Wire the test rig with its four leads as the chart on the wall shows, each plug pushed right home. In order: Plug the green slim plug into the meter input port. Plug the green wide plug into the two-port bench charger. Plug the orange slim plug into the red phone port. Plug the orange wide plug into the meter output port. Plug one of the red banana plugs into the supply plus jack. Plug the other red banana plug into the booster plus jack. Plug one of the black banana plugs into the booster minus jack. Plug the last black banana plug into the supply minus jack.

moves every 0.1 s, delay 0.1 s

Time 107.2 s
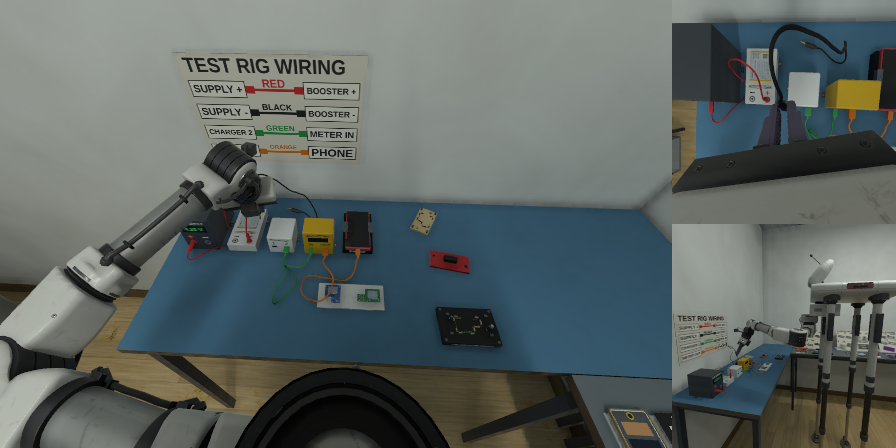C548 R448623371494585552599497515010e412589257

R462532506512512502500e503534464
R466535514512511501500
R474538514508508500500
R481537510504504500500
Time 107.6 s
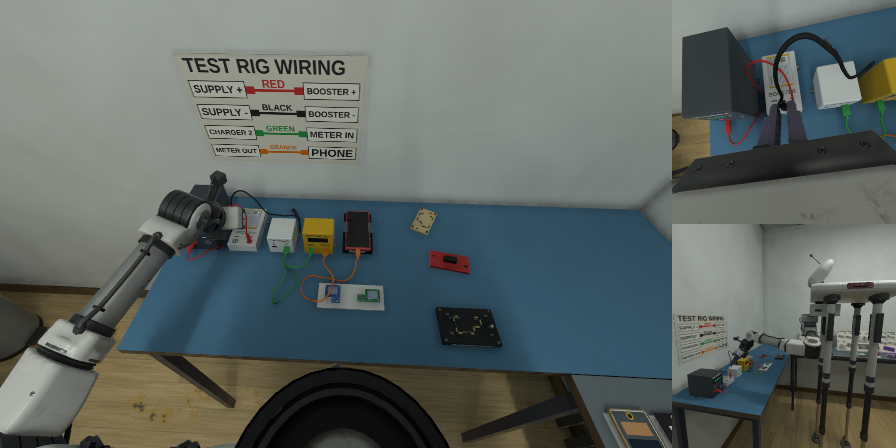C548 R433637374503575566600498498010e414603246

R489529505
R494518502
R497511501
R498506501
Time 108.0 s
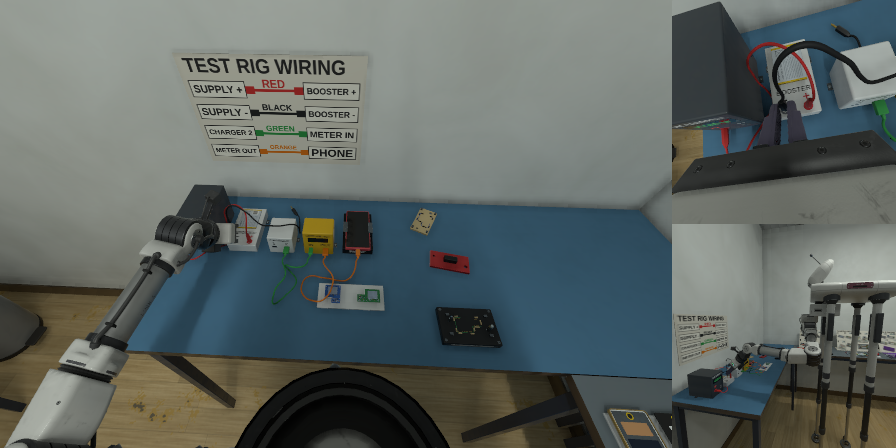C548 R428647376504574567600498495010e416608246

R499503501
Re499497500
hold
hold
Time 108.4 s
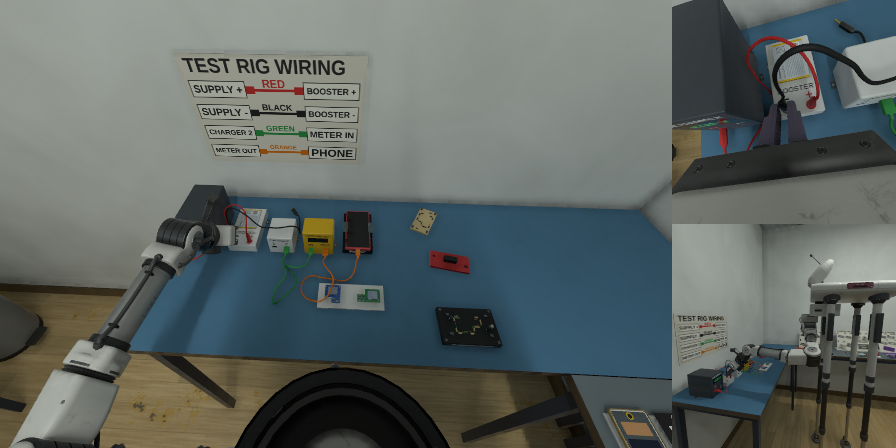C548 R428649376504574567600498496010e416608246

hold
R500501500
R500503502
R501504503500501501500
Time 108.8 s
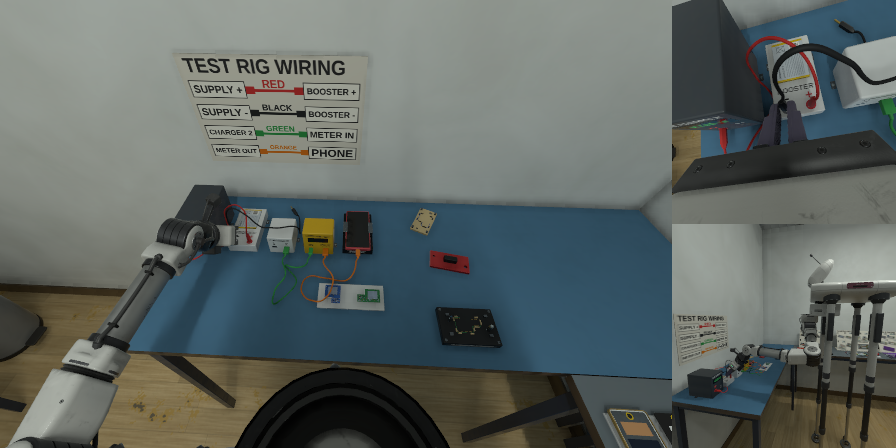C548 R428649377504574567600498496010e416608246

R501504502
R501504502
R500505502
R500505502
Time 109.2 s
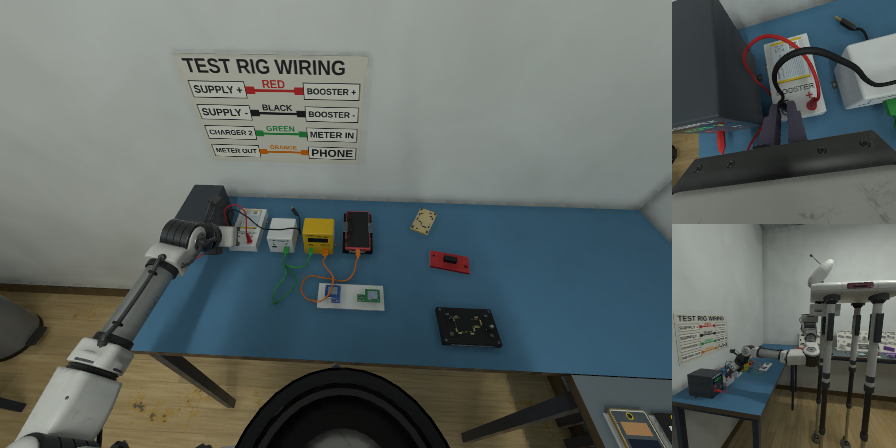C548 R428651377504574567600499495010e416609247

R500505501
R501506500
R500508500
R501509501500500500500
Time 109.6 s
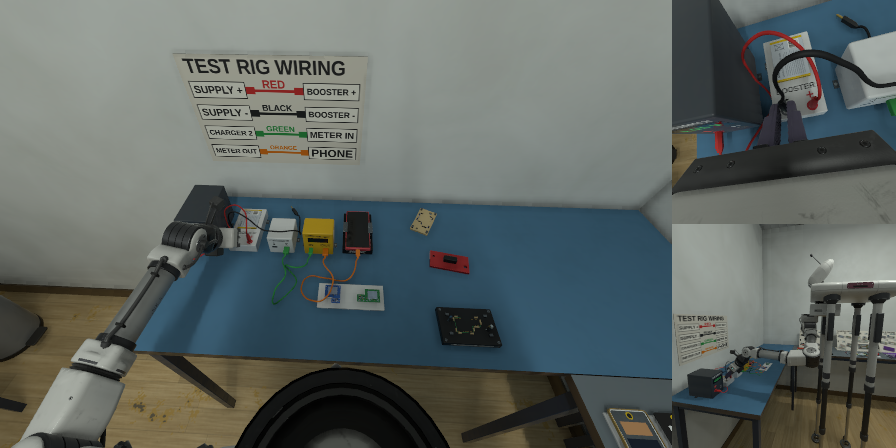C548 R428653378504574567600500495010e417610247

R501507501
R501507501
R501508501
R501510501
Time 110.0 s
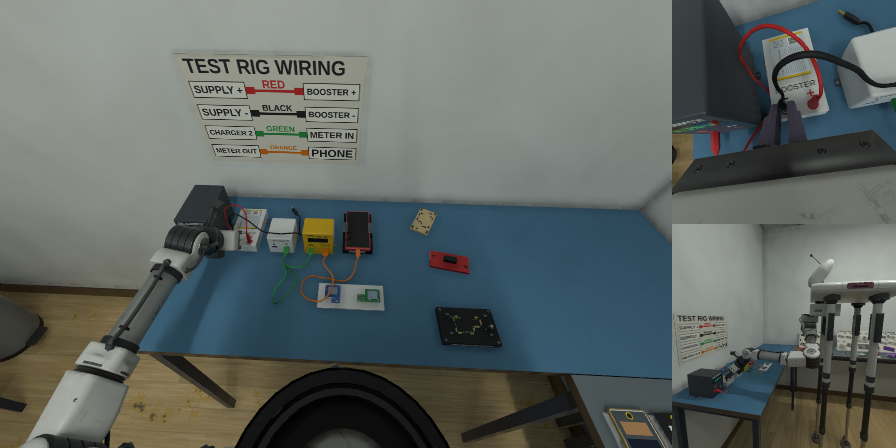C548 R428654378503573568600500495010e417612247

R501511501
R501513501
R501512501
R501512501
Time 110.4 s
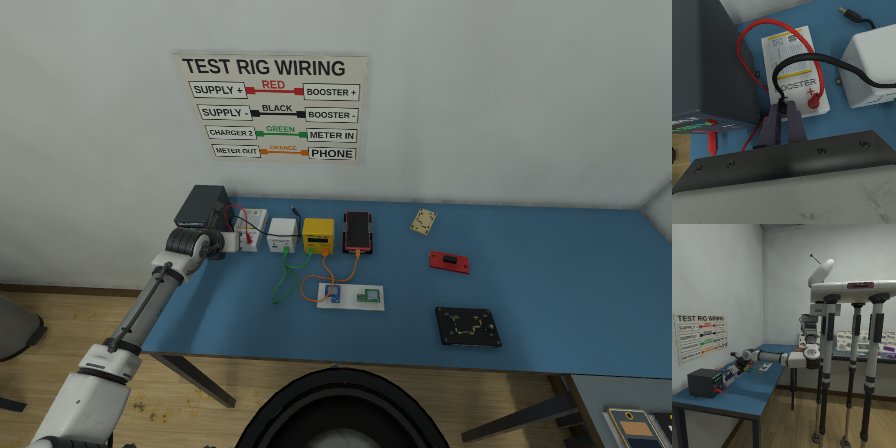C548 R428656378504573569600500495010e418613247

R501513501
hold
hold
hold
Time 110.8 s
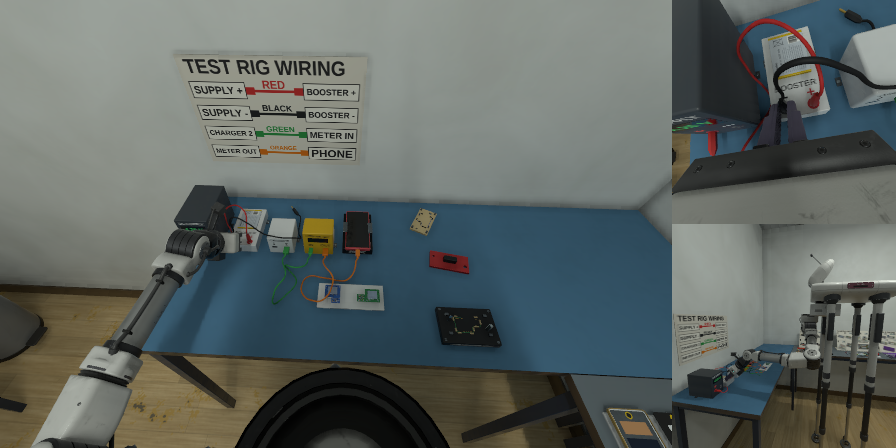C548 R428656378504572569600500495010e418613247

hold
hold
hold
hold
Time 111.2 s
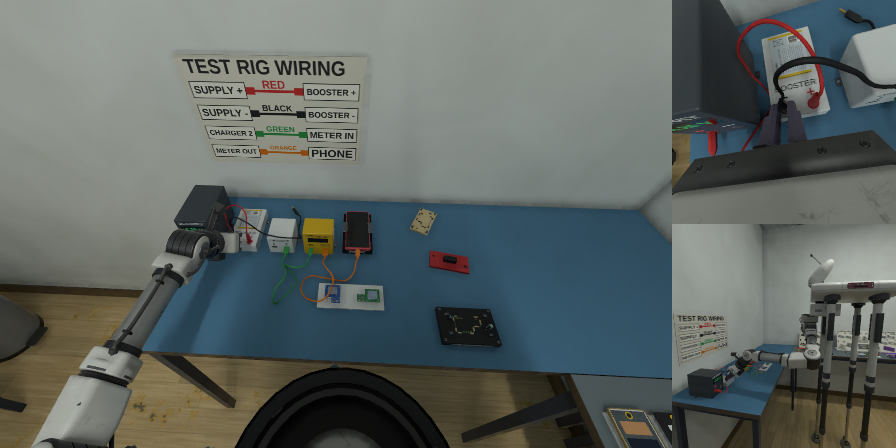C548 R428656378504572569600500495010e418613247

hold
R501507501
R501503501497500499514e497493505
R501502501497500499506
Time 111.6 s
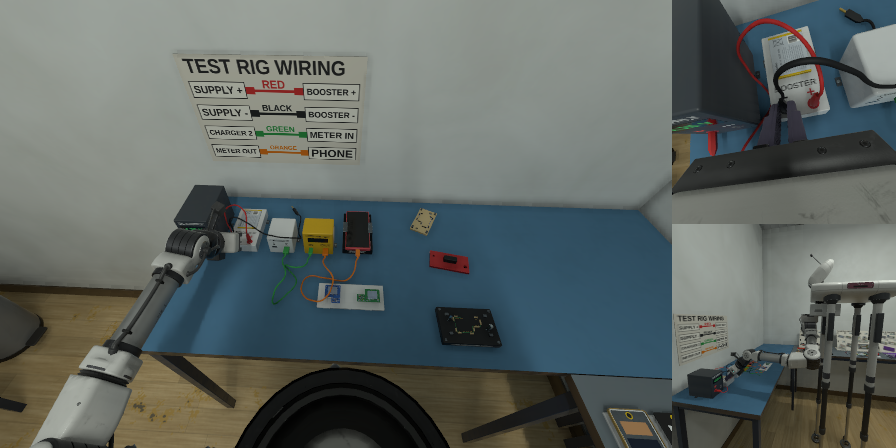C548 R428656378504573569600500495010e418613246

R501501501498500500500
hold
hold
hold
